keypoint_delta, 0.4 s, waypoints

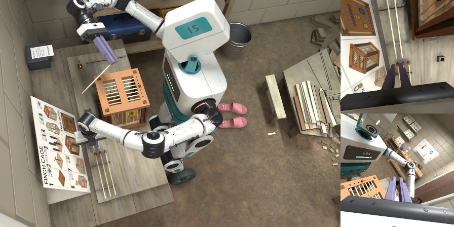R -109 1002 772, 61 36 -71, -46 -57 -68, 11. L -192 1392 536, 2 100 -7, 95 0 31, 15. Base. Camera 2328, 11 87 47, 99 -12 0

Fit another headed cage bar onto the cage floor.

R564482543494447470492471488 L500500500 B500500500
